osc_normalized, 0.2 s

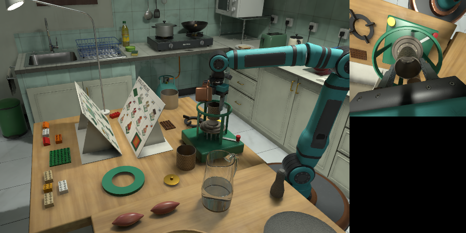R 354 -369 233, 0 0 -100, -7 100 0, 61. Base. Camera 1370 300 811, -65 -60 -47, -68 74 1

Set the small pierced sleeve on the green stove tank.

[-0.003, -0.004, -0.109, 0.000, 0.000, 0.000, 0.00, 0.000, 0.000, 0.000]
